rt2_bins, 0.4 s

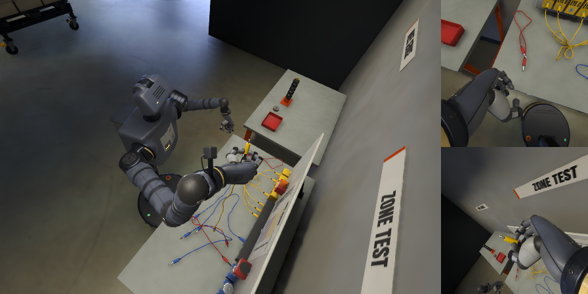R 517 -203 807, -3 95 -32, 100 3 0, 1, tips 17 34 106, 19 56 108, 7 45 63, -10 42 56, -22 42 51. L 357 377 139, -18 -59 -79, -84 -33 43, 13, tips 17 -27 106, 17 -67 108, 6 -43 74, -10 -40 66, -22 -39 59. Base. Camera 492 -571 1311, -9 57 -82, 95 30 11

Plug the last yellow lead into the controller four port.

0 121 118 191 147 129 134 255 128 128 128 128 128 128 128 128 128 128 128 128 128 128 128 128 128 128 128 128 128 220 128 128 128 128 128 128 128 128 128 128 128 128 128 128 128 128 128 128
